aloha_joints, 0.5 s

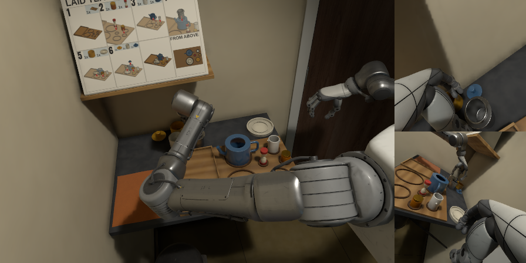R joints 34 56 -42 127 60 -54 7, 565 -142 1007, 9 15 -99, 52 84 17, 40, tips 14 23 134, 25 79 135, 6 79 135, -11 79 131. L joints 38 56 -37 99 46 -65 35, 717 354 991, 0 0 -100, -99 13 0, 68, tips 12 -9 134, 25 -94 136, 7 -93 135, -11 -44 71. Torso joints 814. Base. Camera -147 487 1744, 73 -13 -67, -27 -96 -11
[0.663, 0.971, -0.652, 1.727, 0.800, -1.127, 0.617, 0.65, 0.012, -0.009, 0.134, 0.025, -0.094, 0.136, 0.007, -0.093, 0.135, -0.011, -0.044, 0.071, 0.587, 0.974, -0.727, 2.209, 1.052, -0.945, 0.128, 0.38, 0.014, 0.023, 0.134, 0.025, 0.079, 0.135, 0.006, 0.079, 0.135, -0.011, 0.079, 0.131, 0.814, 0.000, 0.000, 0.000]

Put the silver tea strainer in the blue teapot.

[0.646, 0.933, -0.672, 1.724, 0.746, -1.118, 0.644, 0.66, 0.012, -0.009, 0.134, 0.025, -0.093, 0.136, 0.007, -0.093, 0.135, -0.011, -0.044, 0.071, 0.587, 0.974, -0.727, 2.209, 1.052, -0.945, 0.128, 0.39, 0.014, 0.022, 0.134, 0.025, 0.079, 0.135, 0.006, 0.078, 0.135, -0.011, 0.080, 0.131, 0.814, 0.000, 0.000, 0.000]
